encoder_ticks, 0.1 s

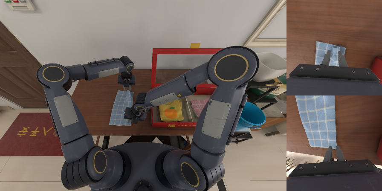R joints -21 39 26 123 140 -27 -102, 295 74 39, 0 32 -95, 0 -95 -32, 14. L joints 14 55 49 86 -66 78 53, 530 115 54, 5 10 -99, 0 -99 -10, 24. Torso joints 425. Base. Head 0 54. Camera 46 1 649, 58 0 -81, 0 -100 0
1813,2496,2342,3442,3644,1737,885,14,2203,2676,2604,3024,1303,2939,2649,24,425,0,0,2048,2049,2666

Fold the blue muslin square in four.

1811,2484,2362,3422,3664,1678,878,14,2211,2667,2611,3023,1313,2939,2640,24,425,0,0,2048,2050,2666
